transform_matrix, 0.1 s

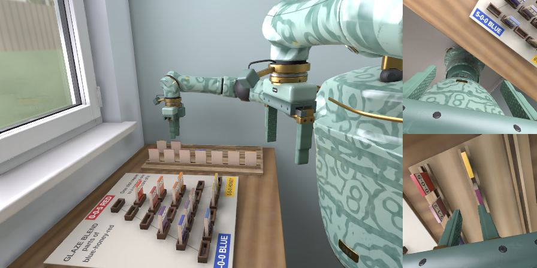R 424 -670 114, 1 0 -100, -57 -82 -1, 28. L 328 -15 275, 0 0 -100, -7 -100 0, 110. Base. Camera 611 428 466, -25 -92 -31, -96 28 -4
right matrix: 0.822 -0.570 0.013 0.424 -0.570 -0.822 0.004 -0.670 0.009 -0.011 -1.000 0.114; gripper: 0.028
left matrix: 0.997 -0.074 0.000 0.328 -0.074 -0.997 0.000 -0.015 0.000 0.000 -1.000 0.275; gripper: 0.110
base: 0.000 0.000 0.000

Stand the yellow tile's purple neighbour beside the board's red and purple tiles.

right matrix: 0.879 -0.477 0.008 0.420 -0.477 -0.879 -0.001 -0.688 0.007 -0.003 -1.000 0.102
left matrix: 0.997 -0.074 0.000 0.328 -0.074 -0.997 0.000 -0.014 0.000 0.000 -1.000 0.275
